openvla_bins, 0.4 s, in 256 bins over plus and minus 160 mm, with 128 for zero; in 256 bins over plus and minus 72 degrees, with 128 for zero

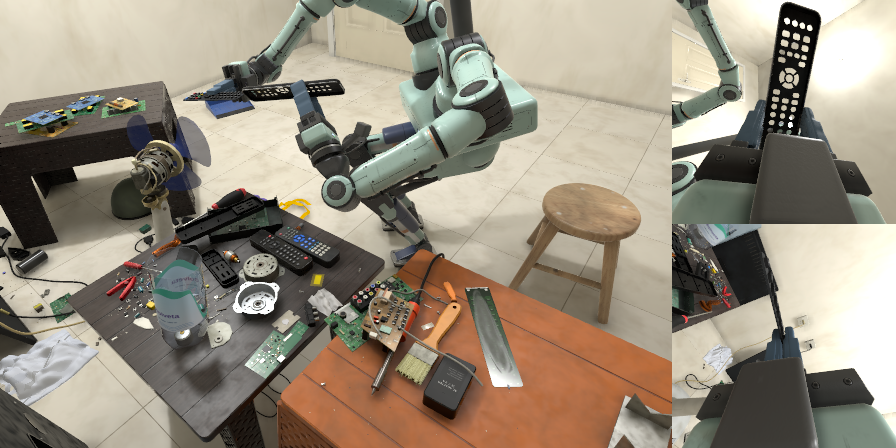R -305 -325 1091, -49 54 -68, -18 -83 -53, 5. L -64 -264 883, -34 -92 21, -32 -10 -94, 51. Camera 1091, -5 -78 -63

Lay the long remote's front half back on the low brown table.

136 144 122 128 126 128 15 149 171 109 69 115 135 122
